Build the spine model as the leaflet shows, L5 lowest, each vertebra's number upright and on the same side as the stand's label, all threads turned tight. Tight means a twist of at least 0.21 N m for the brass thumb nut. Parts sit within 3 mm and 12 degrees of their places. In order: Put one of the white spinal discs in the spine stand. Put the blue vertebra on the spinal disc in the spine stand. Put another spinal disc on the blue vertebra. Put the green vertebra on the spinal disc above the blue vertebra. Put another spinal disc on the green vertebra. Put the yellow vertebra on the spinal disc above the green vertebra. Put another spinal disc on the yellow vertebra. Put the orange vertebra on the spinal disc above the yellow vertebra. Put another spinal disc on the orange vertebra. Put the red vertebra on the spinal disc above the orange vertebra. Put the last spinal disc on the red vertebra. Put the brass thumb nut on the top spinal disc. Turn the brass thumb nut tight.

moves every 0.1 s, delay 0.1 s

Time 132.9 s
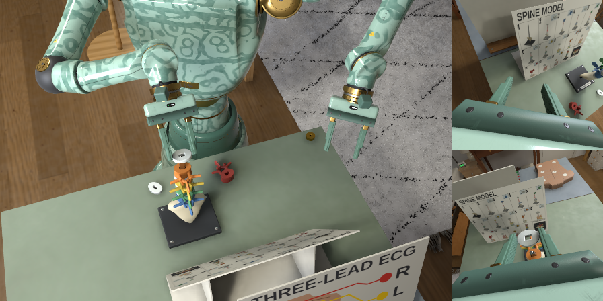C553 R473722412523567430405500469045e394710466 L566737425478577440406500534059e604654512

R501500501
hold
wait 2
R498500505
R497500509
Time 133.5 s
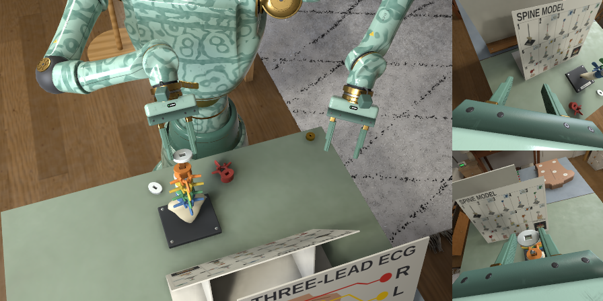C553 R474723412523567430405500469045e395710466 L566737425478577440406500534059e604654512

R496501511
R496503511e497505503
R497503510
R498502507
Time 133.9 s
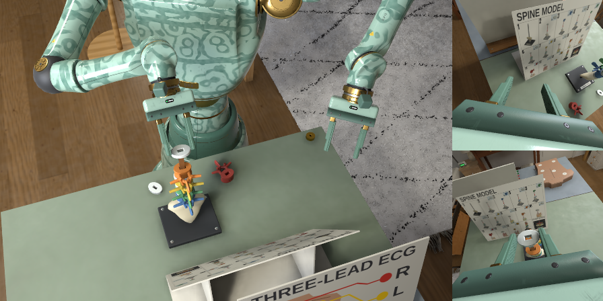C553 R472723417523567430405500469045e392712467 L566737425478577440406500534059e604654512

R499502504500500501500
R500504502
R500506501
R500508500
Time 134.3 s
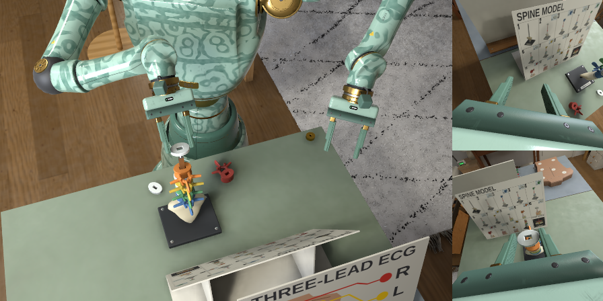C553 R472725418523567429405500469045e392713467 L566737425478577440406500534059e604654512

R500509500
R500509500
R500510501
R500510501
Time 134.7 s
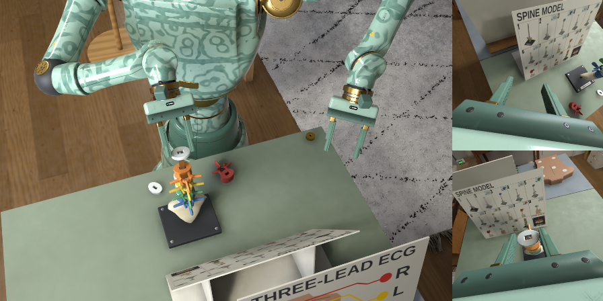C553 R472728418522567430405500469045e392714468 L566737425478577440406500534059e604654512

R500512501
R500513500
R500517500
R500520500
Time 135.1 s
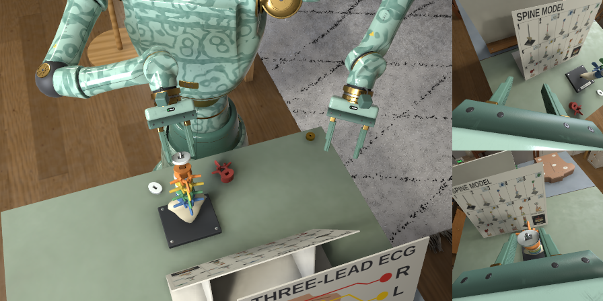C553 R472733418522567429405500469045e391717469 L566737425478577440406500534059e604654512

R500517501
R499512501
R499507501
R500504500
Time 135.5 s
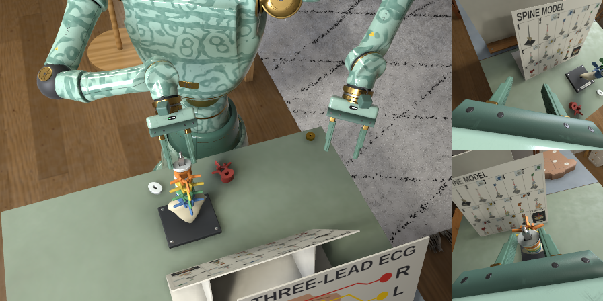C553 R472741418523567429405500469045e391721472 L566737425478577440406500534059e604654512

R500503500
hold
hold
R500503500501500500516 L493507500500500500506
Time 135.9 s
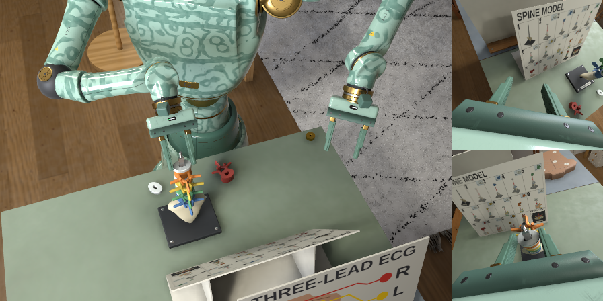C553 R472741418523567429405500469045e391721472 L566737425478577440406500534059e604654512

R499502501 L484515500500499500500
R496496506 L474524500502496503500
R491487512 L467528502505491507500
R480483515e483496505 L465528504510479514500
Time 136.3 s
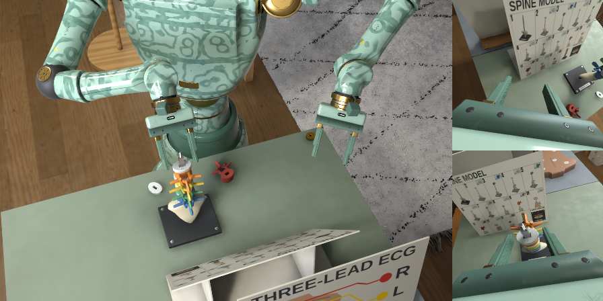C553 R470739421523567430405500469061e389721472 L556746426478578441404494528065e609669506

R467483515501501500500 L468524506515468521500
R455488510502504501500 L473520506517463524500
R446495502504507501500 L477517507518461524500
R443503495505509501500 L479515508519460523500
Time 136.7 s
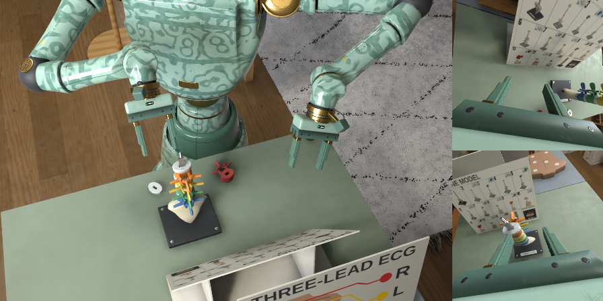C553 R453735425519569430403500474061e375718478 L545755428479584450411463474065e610686497

R443508489505511501500 L479514508519460521500
R445513484505512501500 L479515508519459519500
R448516480505512501500 L480514509519458518500
R451519477504512501500e487504515 L480514509519457516500
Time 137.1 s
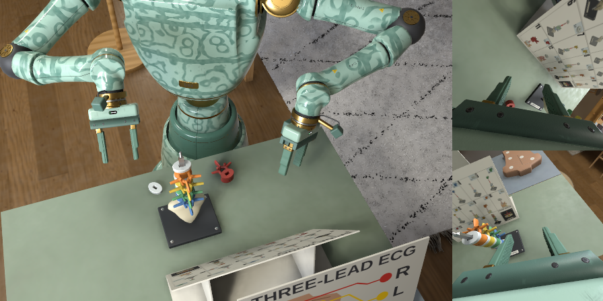C553 R430740418507574434401501490061e363716487 L536762431480591463455458421065e607698489

R453520475503512501500 L479514510519457514500
R460520476502510501500 L479513510519457512500e486525480
R468518478501506500500 L480513511519456510500e485521480
R477514483 L481513511518455508500
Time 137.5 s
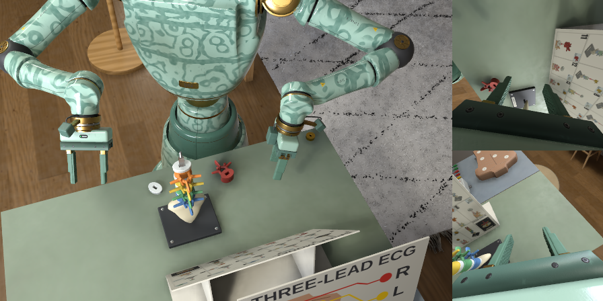C553 R414747409498577436400500503061e361717490 L529767435481595476511478403065e603707483

R483510487499501500500 L480513512518455507500
R489506491 L480512511517454505500
R494505494 L481513512516453502500
L481513512514453500500
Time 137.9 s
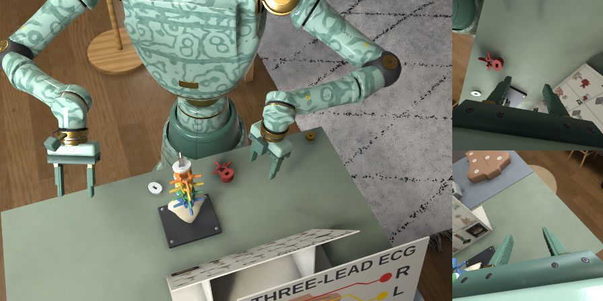C553 R408751404497577436400500504061e360718492 L520772440484598490570504429065e596716476

L481513512512453498500
R500499501 L481512512510452497500
L481513512508452496500
L481515513506451495500
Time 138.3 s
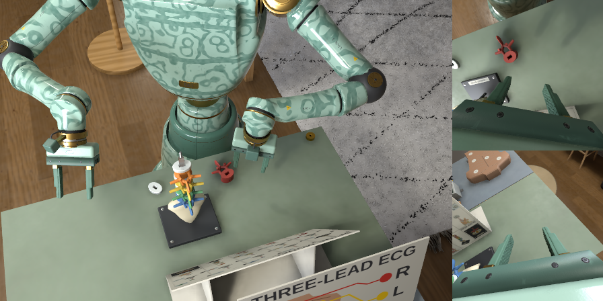C553 R407752404497576436400500504061e360719492 L511779445492600500600508500065e585724467

L480517514503453494500
L478520515500460495500
L478523516499469496500
L483523513499482498500
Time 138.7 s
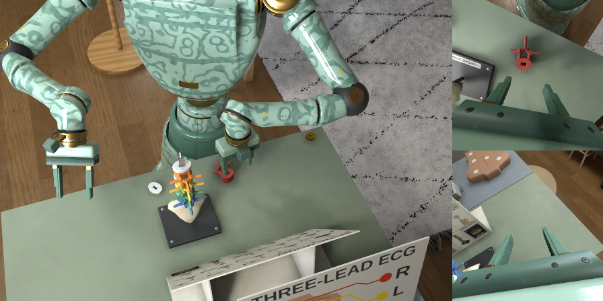C553 R407752404497576436400500504061e360719492 L503788452500600500584500555065e574731463

L489520509
L494514505
L498508502
L499504501
